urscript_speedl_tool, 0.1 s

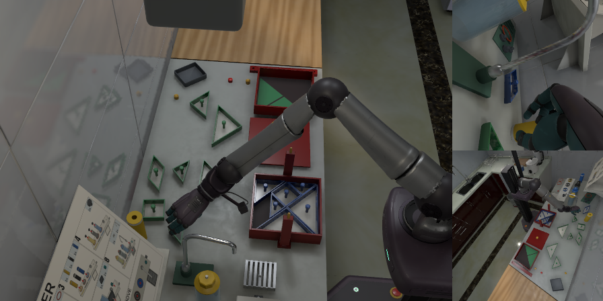R -149 1275 790, -53 84 7, -49 -25 -83, 10, tips 15 29 124, 15 65 125, 6 43 74, -10 40 66, -22 39 60. Base. Camera 1363, 0 76 65, 100 0 0

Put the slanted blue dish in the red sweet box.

speedl(in_tool([-0.063, 0.205, 0.081, -0.12, -0.15, -0.57]), a=5)
rq_move(227)
set_thumb([0.000, 0.000, 0.000])
set_index([0.000, 0.000, 0.000])
set_middle([0.000, 0.000, 0.000])
set_ring([0.000, 0.000, 0.000])
set_little([0.000, 0.000, 0.000])
set_base([0.000, 0.000, 0.00])
